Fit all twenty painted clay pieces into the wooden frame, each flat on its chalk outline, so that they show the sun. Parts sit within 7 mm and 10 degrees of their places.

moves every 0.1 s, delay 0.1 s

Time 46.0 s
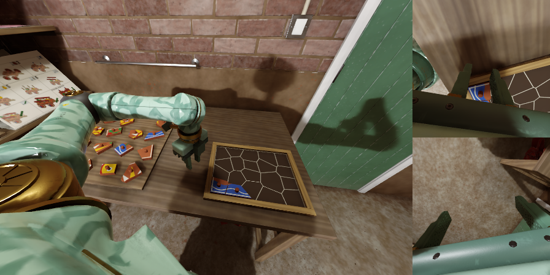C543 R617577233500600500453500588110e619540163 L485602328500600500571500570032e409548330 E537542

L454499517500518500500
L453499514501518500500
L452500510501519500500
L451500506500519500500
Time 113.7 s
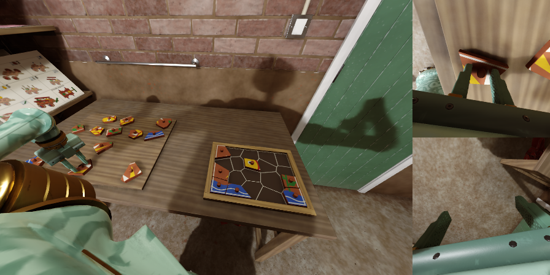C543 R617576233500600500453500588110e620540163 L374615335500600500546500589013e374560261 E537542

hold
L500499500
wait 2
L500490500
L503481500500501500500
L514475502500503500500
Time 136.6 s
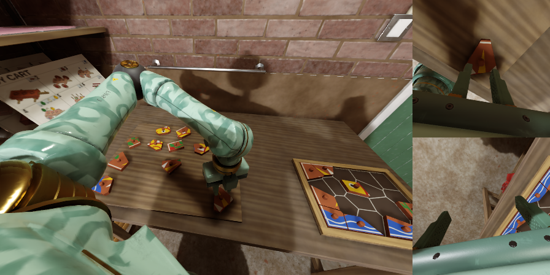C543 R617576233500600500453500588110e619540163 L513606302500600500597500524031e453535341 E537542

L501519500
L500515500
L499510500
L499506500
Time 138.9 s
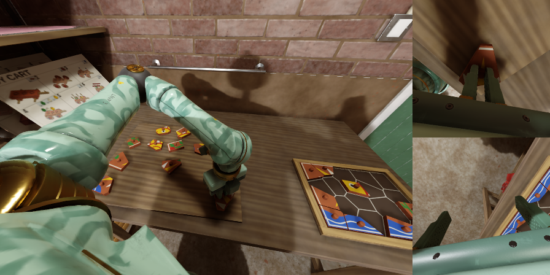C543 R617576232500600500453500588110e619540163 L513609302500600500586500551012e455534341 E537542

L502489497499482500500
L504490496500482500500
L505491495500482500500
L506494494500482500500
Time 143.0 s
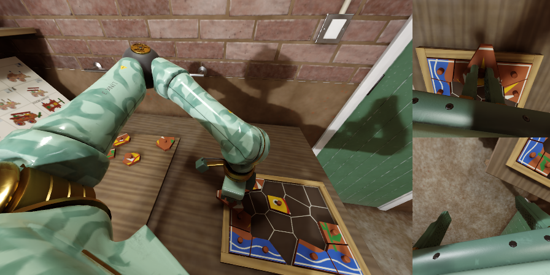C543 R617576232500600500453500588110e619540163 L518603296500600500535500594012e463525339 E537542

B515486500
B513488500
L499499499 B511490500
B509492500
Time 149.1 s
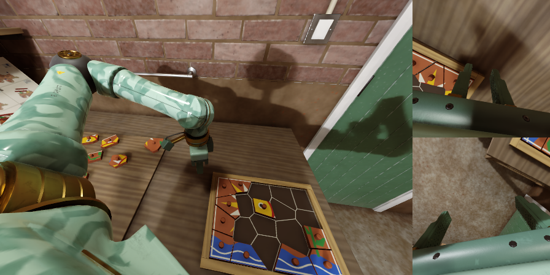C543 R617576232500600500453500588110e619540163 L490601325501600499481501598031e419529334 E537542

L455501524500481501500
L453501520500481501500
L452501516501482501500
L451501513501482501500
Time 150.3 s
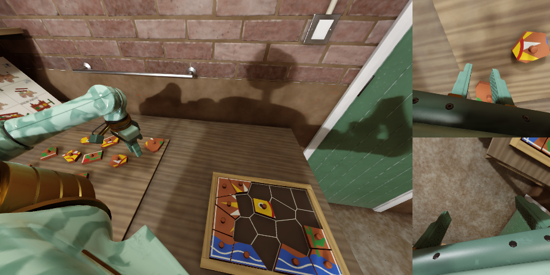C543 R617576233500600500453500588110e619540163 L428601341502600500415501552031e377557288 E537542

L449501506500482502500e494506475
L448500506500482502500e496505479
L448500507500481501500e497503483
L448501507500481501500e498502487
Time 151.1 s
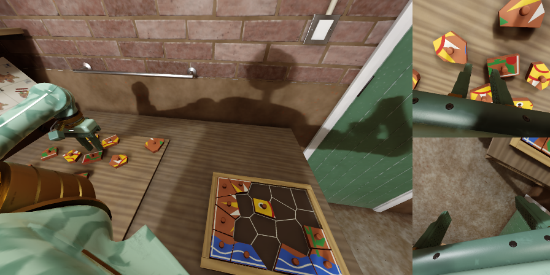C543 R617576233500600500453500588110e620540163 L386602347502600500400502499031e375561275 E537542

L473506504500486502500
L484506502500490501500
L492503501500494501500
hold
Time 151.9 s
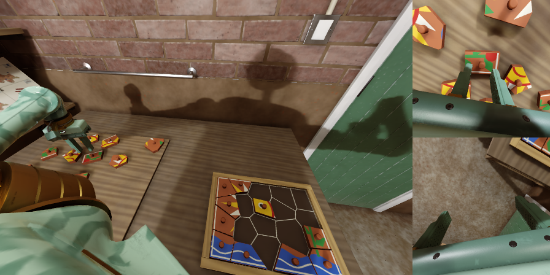C543 R617576233500600500453500588110e620540163 L377606348500600500402500483031e375562276 E537542

L498516502e503510501
L499516501e503510500
L500513500e502507499
L500509500e501504499
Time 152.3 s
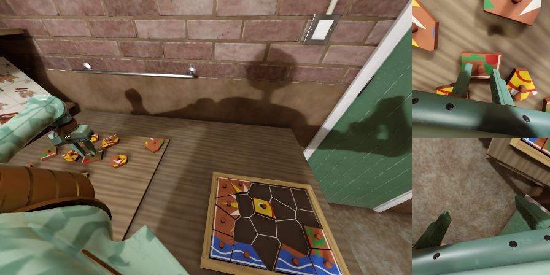C543 R617576233500600500453500588110e620540163 L377612349500600500402500483031e376565276 E537542

L500506500
L500503499
L500501499
hold
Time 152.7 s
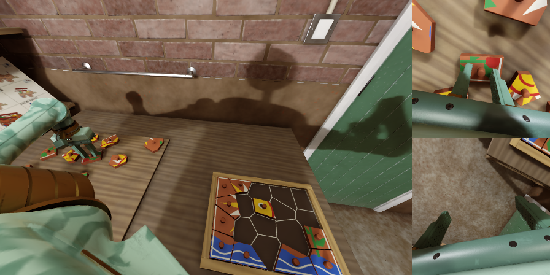C543 R617576232500600500453500588110e620540163 L377614349500600500402500483031e376566276 E537542

hold
L500500500500500500468
hold
hold
hold
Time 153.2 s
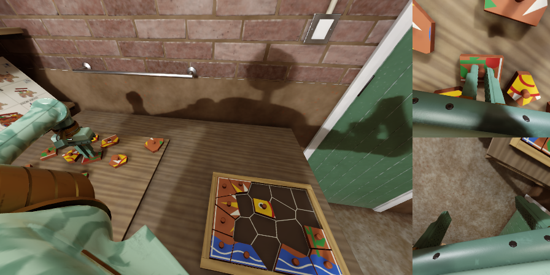C543 R617576232500600500453500588110e619540163 L377614349500600500402500483012e376566276 E537542

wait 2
L500490500
L502481500
L514475498500503500500e497489500
L528475496500507500500e497489499
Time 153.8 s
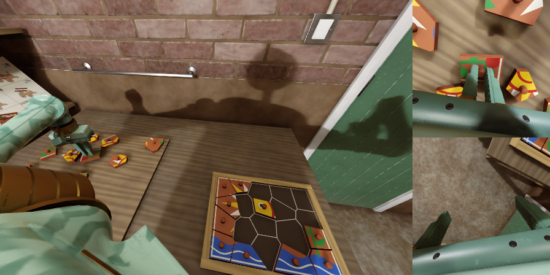C543 R617576232500600500453500588110e620540163 L378609348500600500401500483012e375563276 E537542

L541482494500511500500e498491502
L550491493499514499500e499494504
L555496493500515499500e500495507
L555498492500515499500e501495511
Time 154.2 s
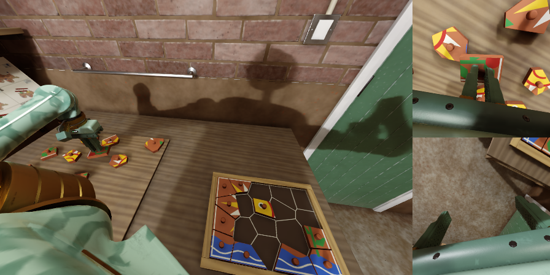C543 R617576232500600500453500588110e619540163 L396603346499600500400499500012e375560277 E537542

L555499491499515499500e502495516
L555499492499515499500e503492521
L556499493500515499500e505491526
L555499492500515499500e508491530
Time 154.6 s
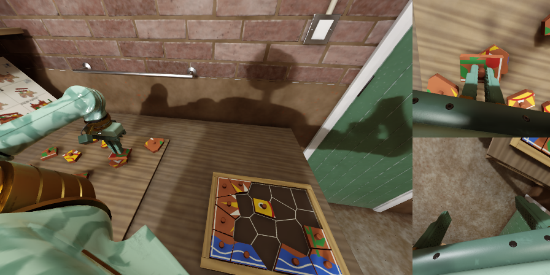C543 R617576233500600500453500588110e620540163 L420603342500600500403500523012e376556286 E537542

L555499492500514500500e510487535
L555499493500514500500e515485540
L556500492500515499500
L556498493500515499500
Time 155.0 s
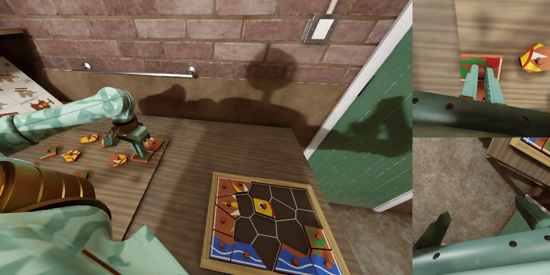C543 R617576232500600500453500588110e619540163 L443603339499600500410499543012e383550303 E537542

L555498492500515499500
L555499491500515499500
L554499489500515499500
L553499486500515499500
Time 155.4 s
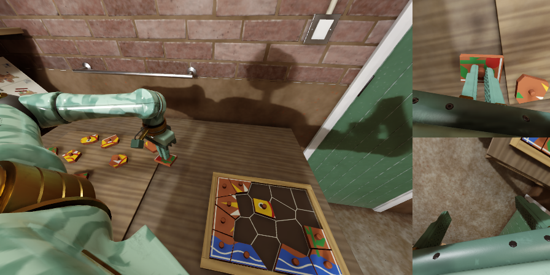C543 R617576232500600500453500588110e619540163 L467603335499600500421500562012e399539322 E537542

L554498485500515499500e551477535
L554498485500515499500
L553498485501515499500
L553499484501515499500
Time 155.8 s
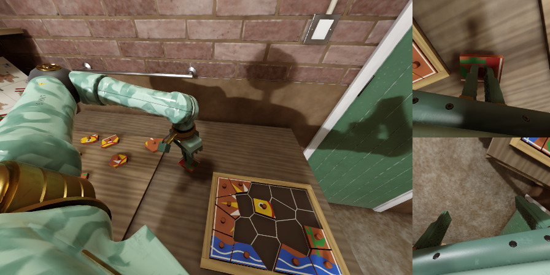C543 R617576232500600500453500588110e619540163 L490603328499600500437500578012e422531336 E537542

L554499484500515499500
L554499485500514499500
L553499485500514499500
L553498484500515499500
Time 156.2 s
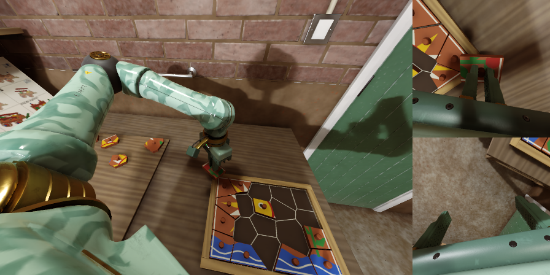C543 R617576232500600500453500588110e619540163 L513603321500600500455500589012e448528340 E537542

L554499484500515499500
L554499485501515499500
L554499485501515499500
L554498485500515499500
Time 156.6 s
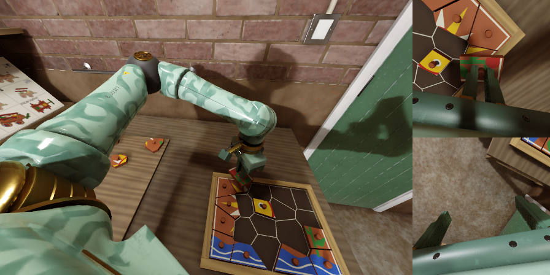C543 R617576232500600500453500588110e619540163 L535603314499600500476500597012e472530337 E537542

L553499485500515499500
L554499485501515499500
L554499485501515499500
L552500485501515499500
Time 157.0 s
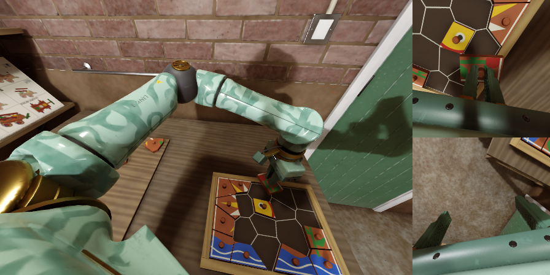C543 R617576232500600500453500588110e619540163 L558603307499600500498500600012e493534328 E537542

L547503486501515498500
L541506489501515498500
L531510492500515499500
L521513495501514499500
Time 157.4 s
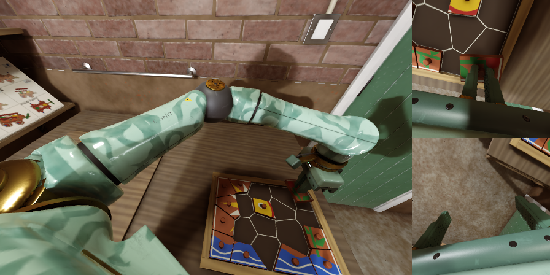C543 R617576232500600500453500588110e619540163 L577605301500600500521500598012e508541316 E537542

L512513497501512499500
L506510499501509499500
L502506500
L500503501500502500500
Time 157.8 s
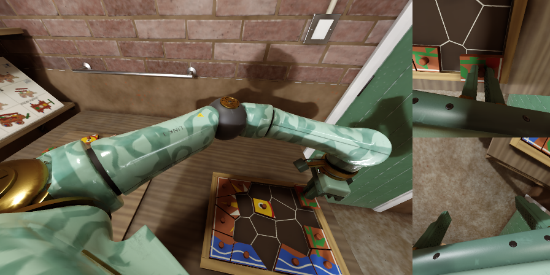C543 R617576232500600500453500588110e619540163 L582610300500600500536500593012e511545313 E537542

hold
hold
hold
L500500500
L500502501
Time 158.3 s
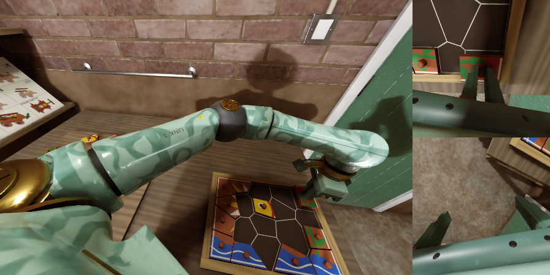C543 R617576232500600500453500588110e619540163 L582611300500600500537500593012e511545312 E537542

L499504501500499500500
L499504501
L499504501
L499504500
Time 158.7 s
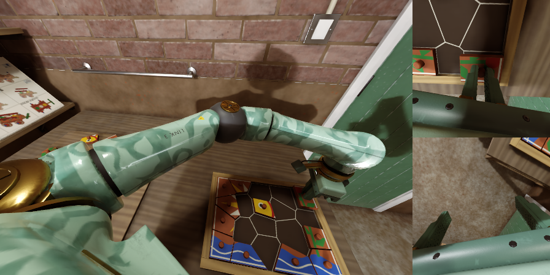C543 R617576232500600500453500588110e619540163 L582613301500600500536500593012e511547312 E537542

L500505500
L500505500
L500504500
L500503501
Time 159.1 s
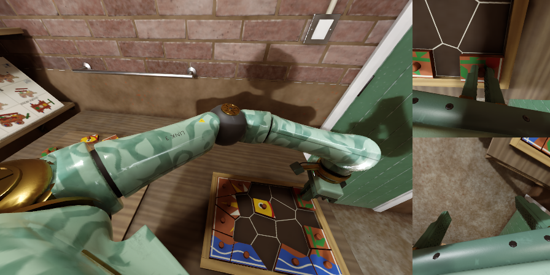C543 R617576232500600500453500588110e619540163 L582615301500600500536500593012e511548312 E537542

L500503501
L500503500
L500502500
L500499500
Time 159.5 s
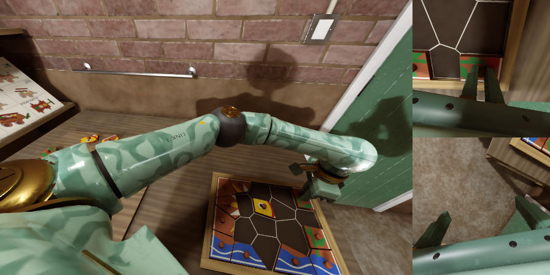C543 R617576232500600500453500588110e619540163 L582616301500600500536500593012e511549312 E537542

hold
hold
L499499499
hold
hold
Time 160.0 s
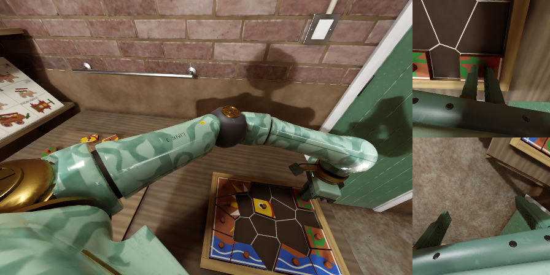C543 R617576232500600500453500588110e619540163 L582616301500600500536500593012e511549312 E537542

L500499500500500500520
hold
hold
hold
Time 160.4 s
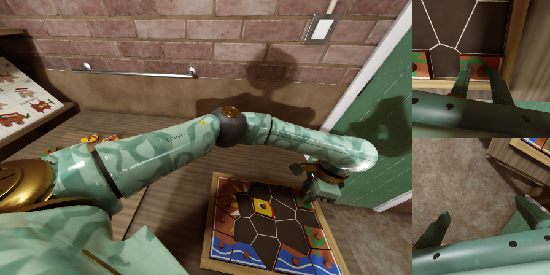C543 R617576232500600500453500588110e619540163 L582616301500600500536500593032e511549312 E537542

hold
L499491499
L498481500
L491471502
L482467504500499500500
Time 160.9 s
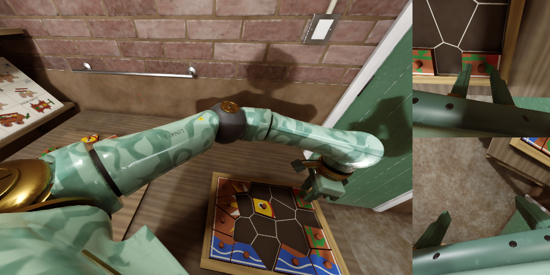C543 R617576232500600500453500588110e619540163 L581609301500600500536500593032e509545314 E537542

L468473509500497500500
L456482512500497500500
L448491514499497500500
L446497515499497501500
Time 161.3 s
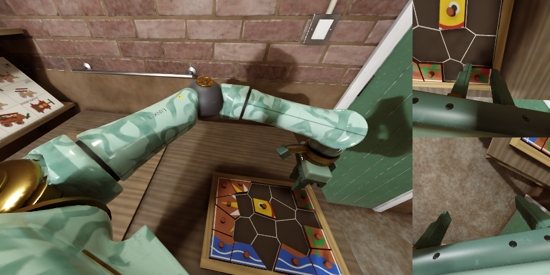C543 R617576232500600500453500588110e619540163 L564601307501600501532499595032e494537328 E537542

L446500515499497501500
L446500514500497501500
L446500514500496501500
L446500515499496501500
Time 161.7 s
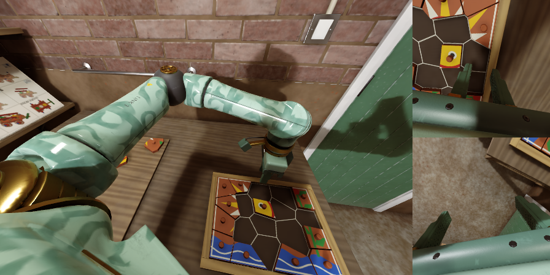C543 R617576232500600500453500588110e619540163 L541601313501600501527499596032e472535338 E537542

L446501515499497501500
L446501514500497501500
L446501514500497501500
L446500515500497501500
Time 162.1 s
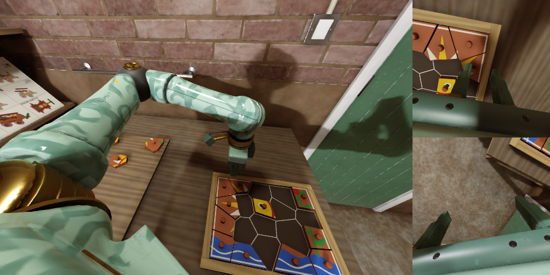C543 R617576232500600500453500588110e619540163 L518601320501600500523499597032e448535341 E537542

L446500515500497501500
L446500514499497501500
L446501514499497501500
L446501515500497501500
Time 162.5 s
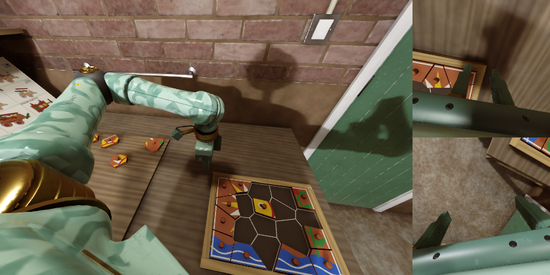C543 R617576232500600500453500588110e619540163 L496601327501600500519500598032e423537337 E537542

L446501515500496501500
L446500514500496501500
L446500514500497501500
L445501513500497501500
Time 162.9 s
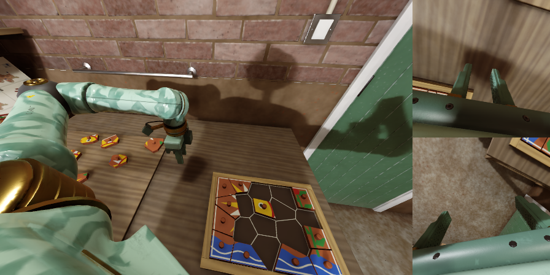C543 R617576232500600500453500588110e619540163 L473601333501600500514500599032e400541324 E537542

L445501510500497501500
L445500507500497501500
L444500503500497500500e466511453
L443501499500497500500e470515450
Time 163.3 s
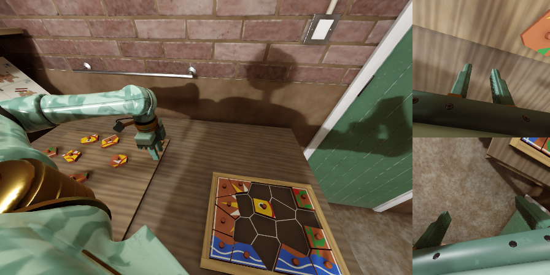C543 R617576232500600500453500588110e619540163 L449601337501600500509500600032e383545304 E537542

L444501496500497501500
L445501494500496501500
L444501494500496501500
L444500494500497501500e490510455
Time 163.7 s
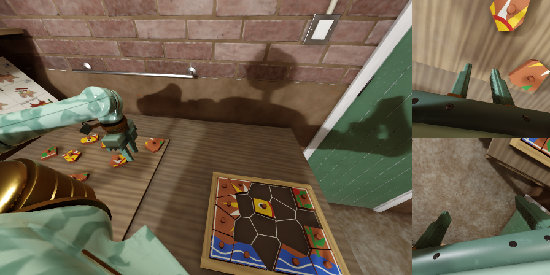C543 R617576232500600500453500588110e619540163 L426601335501600500504500600032e374550283 E537542

L444501494500497501500e493512457
L444501494500497501500e496511461
L443500494500497501500e499510468
L444500494500497501500
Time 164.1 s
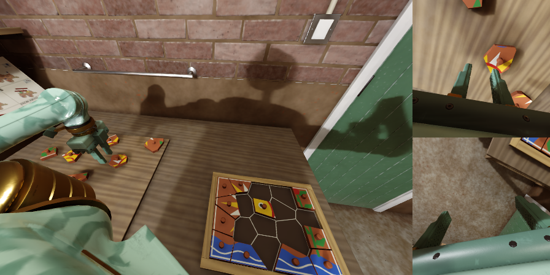C543 R617576232500600500453500588110e619540163 L402601333501600500500500600032e373555266 E537542

L444501494500496501500
L443501494500496501500e502509482
L444501494500497500500e503511489
L444501494500497500500e502508493
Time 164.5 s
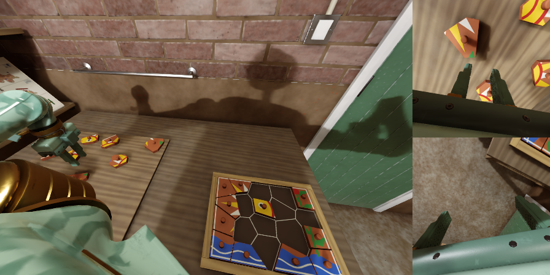C543 R617576232500600500453500588110e619540163 L378601331501600500495500600032e373558259 E537542

L444500494500497501500e501505499
L443500493500497502500e501506502
L444501494501497501500e501506508
L444500495500496501500e501504511
